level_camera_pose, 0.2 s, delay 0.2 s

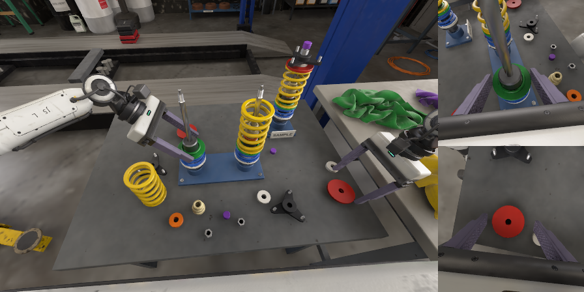R 401 499 244, -26 96 -4, -17 0 98, 102. L -84 418 327, 70 71 -5, -7 0 -100, 83. Base. Head -3 52. Camera 1283, 0 79 61, 100 0 0
R600625311474596496483500598102 L479604332570571495493500400083 B500500500 E500500

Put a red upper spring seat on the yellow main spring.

R601627310475597495481500598102 L479604332570571495493500400074
